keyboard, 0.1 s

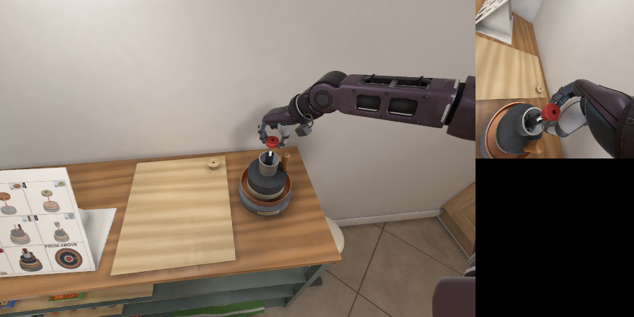R 90 410 425, 0 100 0, -80 0 60, 29, tips 12 17 104, 20 59 106, 5 59 105, -9 35 47, -18 35 43. Base. Camera 664, 0 75 66, 100 0 0

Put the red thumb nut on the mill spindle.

> f2 s1 x14
